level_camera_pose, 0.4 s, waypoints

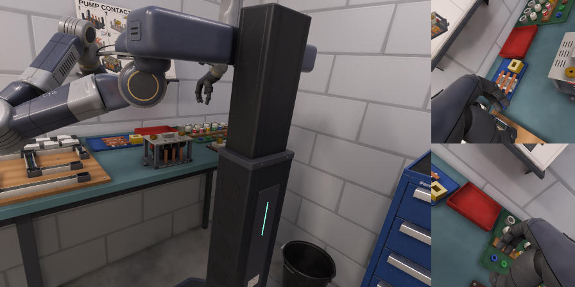R -40 159 1090, 0 100 0, -64 0 77, 34, tips 15 22 125, 23 71 126, 6 71 125, -10 40 66, -22 39 60. L -356 159 798, 0 100 0, 6 0 -100, 34, tips 15 -22 125, 24 -71 125, 7 -71 125, -10 -40 66, -21 -39 59. Base. Camera 390, 3 31 95, 100 -9 0
R490540522500600500436500577034t500500500i500500500m500500500r500500500l500500500 L411540450500600500506500400034t500500500i500500500m500500500r500500500l500500500 B500500500

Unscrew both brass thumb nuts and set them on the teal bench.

R490543522500600500436500577034r500501500 L411543450500600500505500400034r500500499
